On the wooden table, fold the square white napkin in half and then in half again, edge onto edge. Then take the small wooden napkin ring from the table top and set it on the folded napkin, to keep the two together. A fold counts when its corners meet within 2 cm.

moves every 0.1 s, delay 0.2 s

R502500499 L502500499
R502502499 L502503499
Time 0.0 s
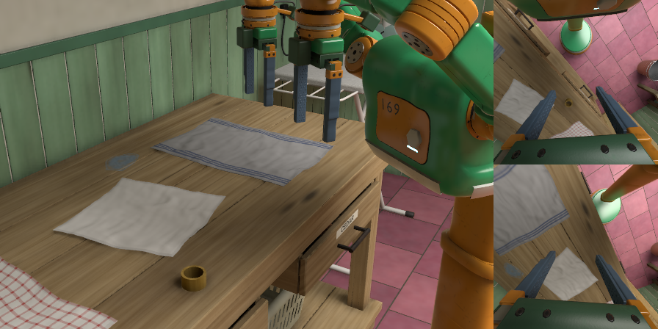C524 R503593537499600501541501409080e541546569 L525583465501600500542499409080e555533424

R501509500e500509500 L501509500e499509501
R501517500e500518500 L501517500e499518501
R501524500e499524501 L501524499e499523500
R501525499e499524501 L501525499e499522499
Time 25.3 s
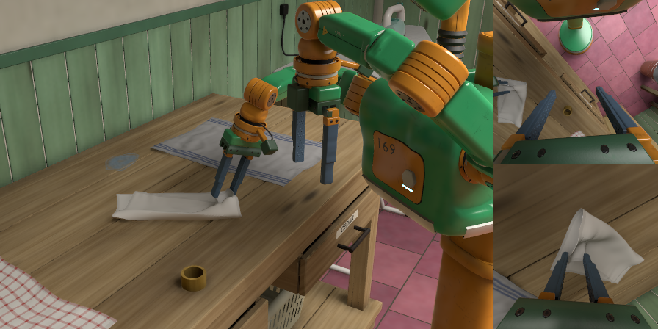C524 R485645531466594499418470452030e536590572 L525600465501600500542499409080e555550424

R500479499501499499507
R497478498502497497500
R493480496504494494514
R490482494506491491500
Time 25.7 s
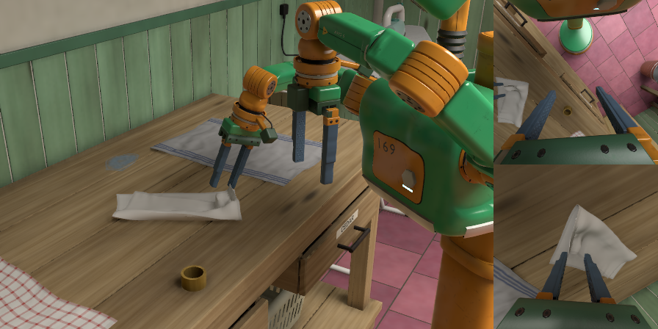C524 R484638531467594499418471451037e535589571 L525600465501600500542499409080e555550424

R488484493507489489509
R487484493507489489500e473477478
R488485494507490490504
R491488496505492493500
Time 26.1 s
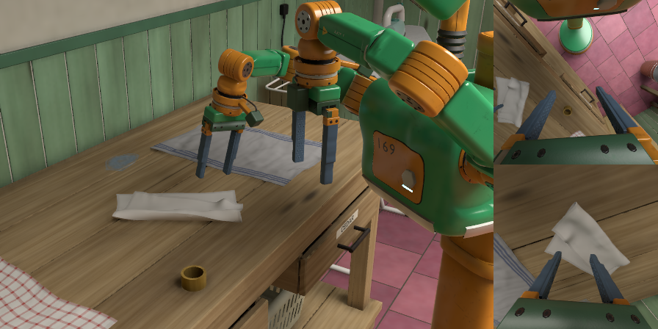C524 R478630528483598505423490437056e522580563 L525600465501600500542499409080e555550424

R495492497503494496500
R498496498
hold
R502500499500500500500
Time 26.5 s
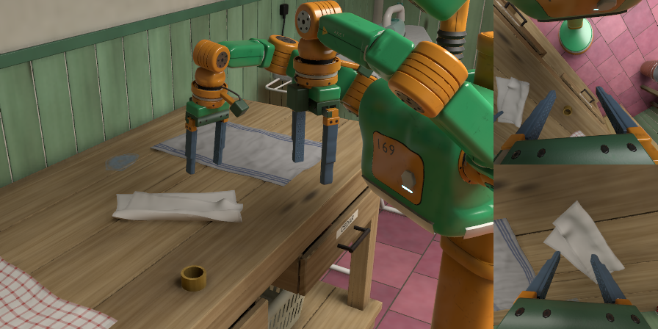C524 R475626527490599510428499430060e517575557 L525600465501600500542499409080e555550424

hold
hold
R501500500500497500500
R502501500500493500500
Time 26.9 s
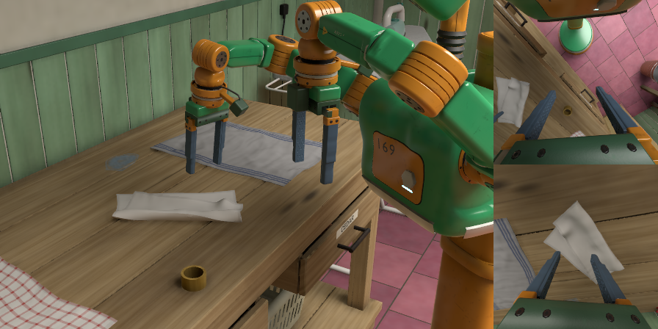C524 R475626527490599509428500430060e517575557 L525600465501600500542499409080e555550424

R503502500500488500500
R504502500500484500497
R504503500500482500500
R504503500501481500500
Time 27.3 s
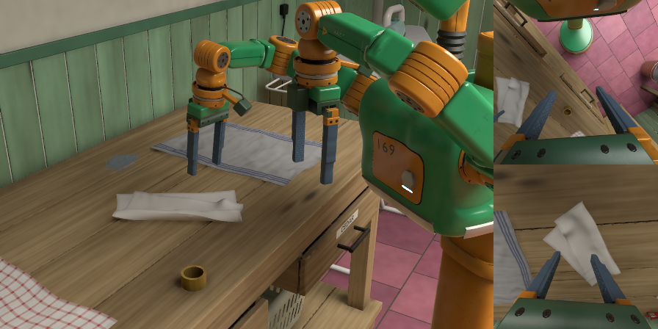C524 R476627527489599508441500419058e518576558 L525600465501600500542499409080e555550424

R504503500501481500500
R504503500500481500500
R504503500500481500500
R504503500500481500497
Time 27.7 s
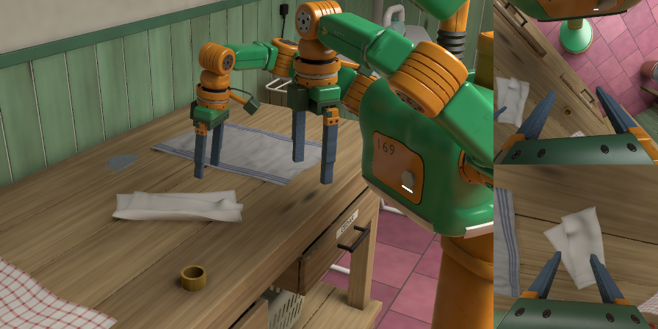C524 R477629527488599505465501406057e519578560 L525600465501600500542499409080e555550424

R504503500500481499500
R504503500500482499500
R504502499500482500500
R505502499500481500500
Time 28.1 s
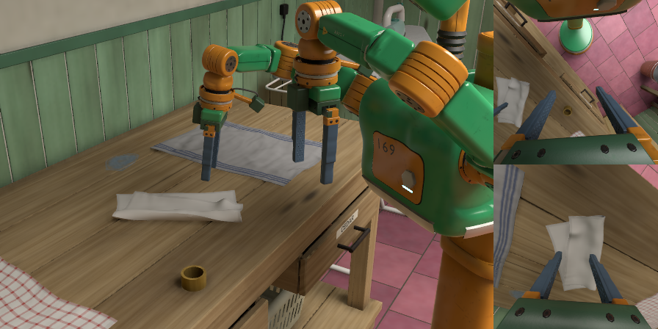C524 R478630527488599502492501400054e521580562 L525600465501600500542499409080e555550424

R505503500500481500500
R504503500500481500497
R504503500501481500500
R504503500501481499500
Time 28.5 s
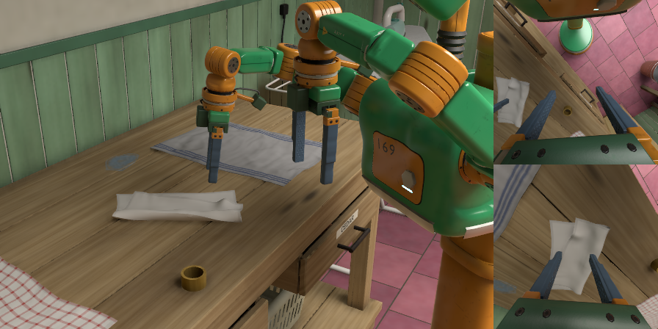C524 R479631527488599499517501401054e522581563 L525600465501600500542499409080e555550424

R504503500500481499500
R504503500500482500500
R505503500500482500500
R505502500500481500497
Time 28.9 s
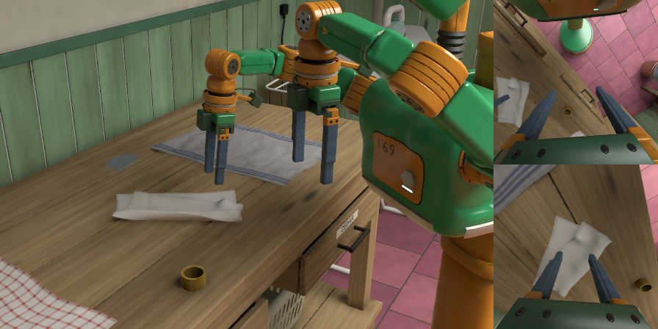C524 R481633527490599496546501411051e523582565 L525600465501600500542499409080e555550424

R504502499500481500500
R504503499500481500500
R505503500500481500500
R505503501500481500500
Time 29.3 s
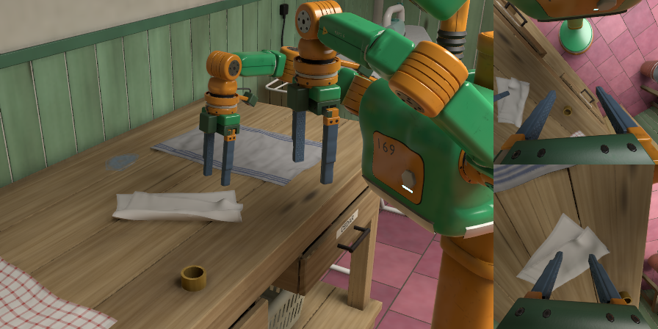C524 R482634527492599494569501428049e524583565 L525600465501600500542499409080e555550424

R505503500501481500500
R505503500501481500500
R504503500500481500500
R504503500500482500497
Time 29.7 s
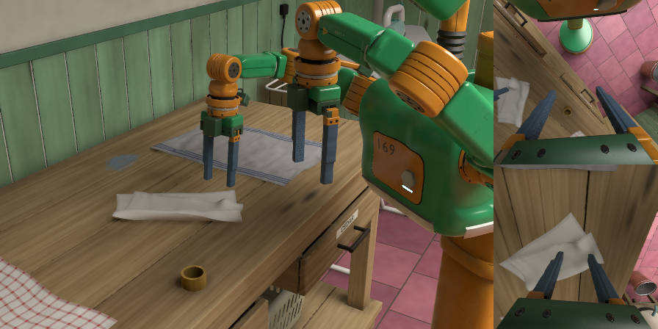C524 R484636528494600493587501450048e525584566 L525600465501600500542499409080e555550424

R504503500500482500500
R505502500500482500500
R504501500500486500500
R503501500500491500500
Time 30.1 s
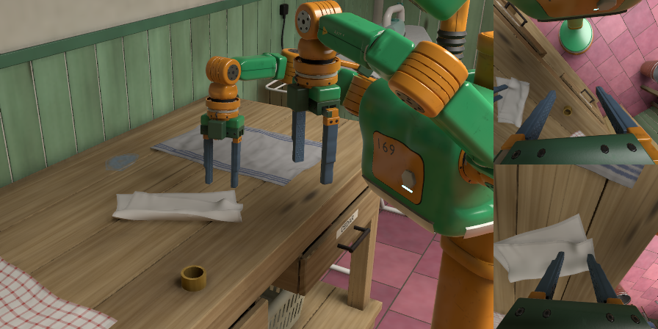C524 R485637528497600491597501475045e525584566 L525600465501600500542499409080e555550424

hold
R502500500500499500500
hold
hold
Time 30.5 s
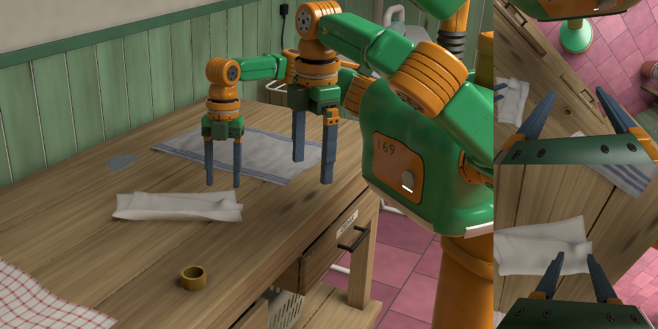C524 R485638528498600491599500483045e525584566 L525600465501600500542499409080e555550424

R501503499
R502506499501500500497
R502511500
R503514500500500500500
R503516500
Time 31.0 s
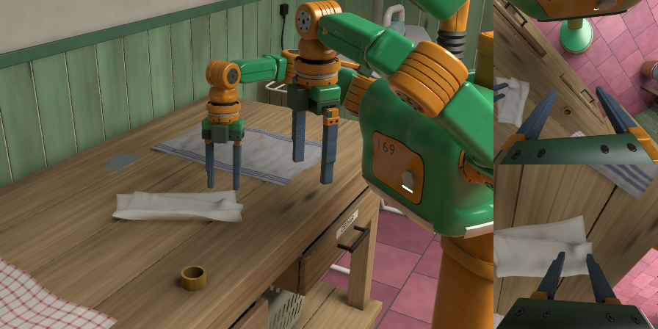C524 R486640528499600492599500483042e525585566 L525600465501600500542499409080e555550424

R503516500
R502512500
R502508500500500500488
hold
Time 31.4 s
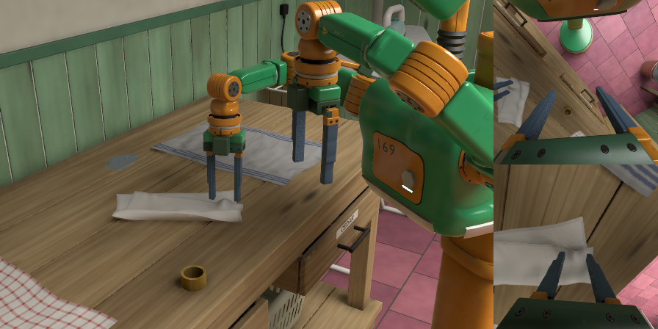C524 R486647528499600492599500483042e526586567 L525600465501600500542499409080e555550424

R501500499500500500474
R501499499
R501500499500500500492
R501500500500500500492
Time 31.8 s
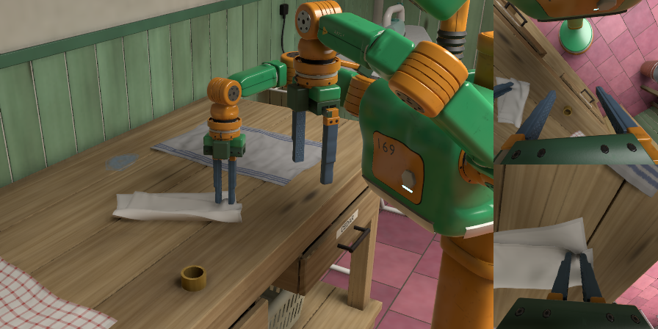C524 R486648528499600492599500483016e526586566 L525600465501600500542499409080e555550424

R501500500500500500495
hold
hold
hold
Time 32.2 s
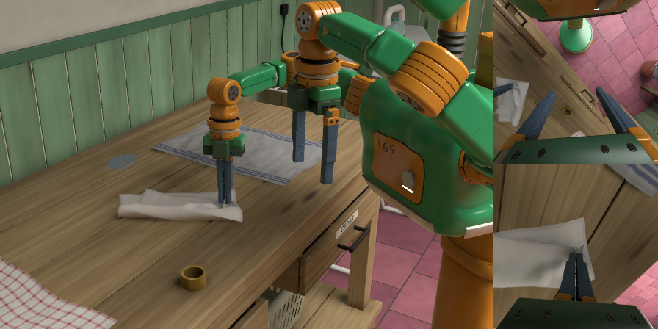C524 R486648528499600491599500483002e526586566 L525600465501600500542499409080e555550424

hold
R501498500500499500500
R500495502500498501500
R499490504500496501500
R498487505500495501500
R495488507501493500500
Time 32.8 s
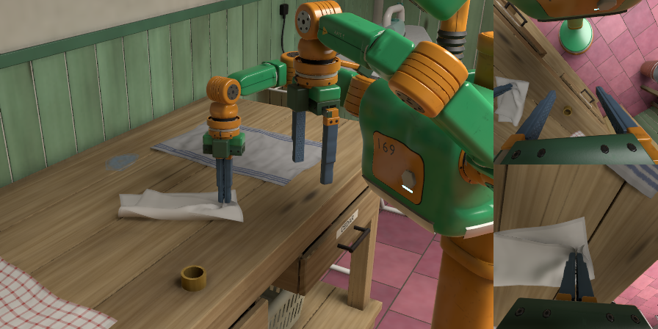C524 R486647529499600491599500485002e526586567 L525600465501600500542499409080e555550424

R493490509501492500500
R492493511500492501500
R491495512500491501500
R491499512500491501500
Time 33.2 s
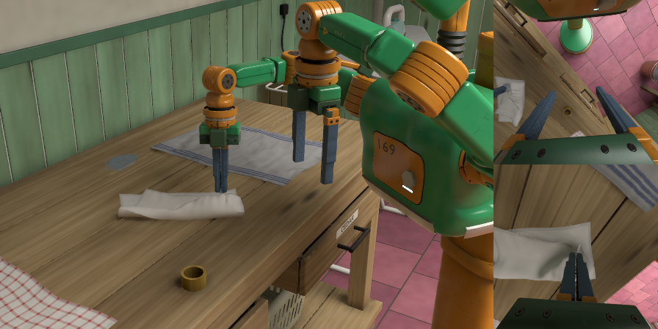C524 R483642532500600491600500495002e526585566 L525600465501600500542499409080e555550424

R491503511501491501500
R492505511501492501500
R492506511500492501500
R493508509500494501500
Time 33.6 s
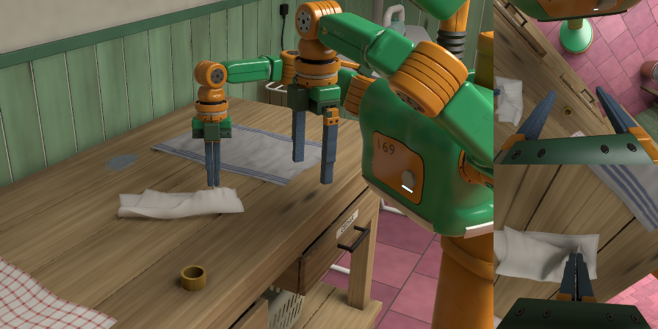C524 R479642538501600491600500509002e524585565 L525600465501600500542499409080e555550424

R495510507501496501500
R497508505501497500500
R499504503500498500500
R500502501
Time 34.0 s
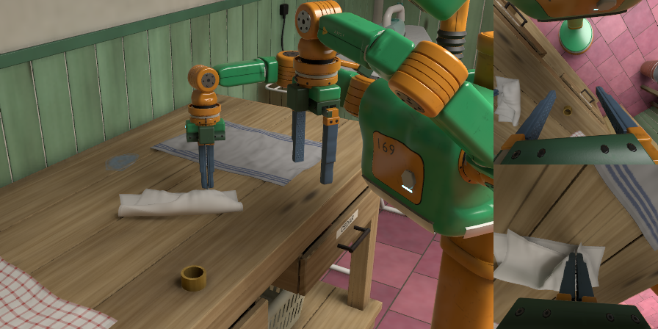C524 R476646542501600492599500517002e523585564 L525600465501600500542499409080e555550424

hold
hold
hold
hold
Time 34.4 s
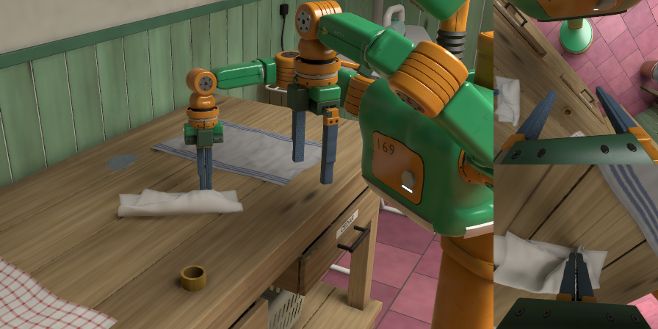C524 R475647542502600492598500518002e523585564 L525600465501600500542499409080e555550424

R503499500
R505498500
R508497501
R510498501
R512500501
